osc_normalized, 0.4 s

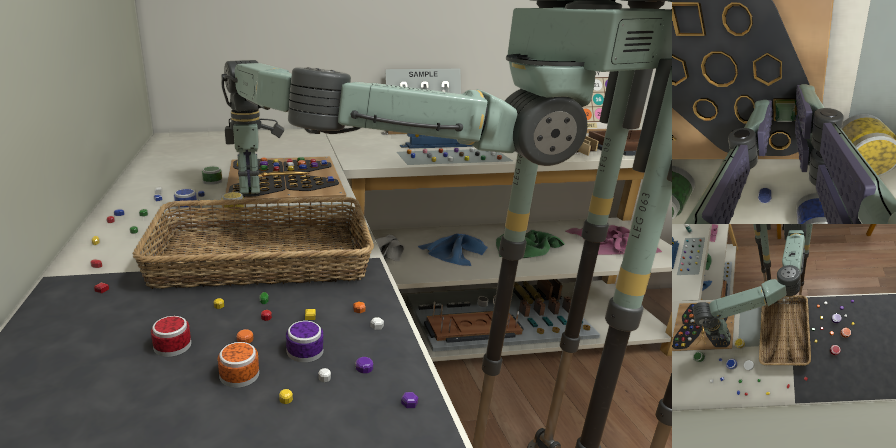R 588 -507 33, 0 0 -100, 28 96 0, 20. Base. Camera 868 635 437, -37 -84 -40, -92 40 0

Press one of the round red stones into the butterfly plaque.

[0.004, 0.008, 0.108, 0.000, 0.000, 0.007, 0.67, 0.000, 0.000, 0.000]
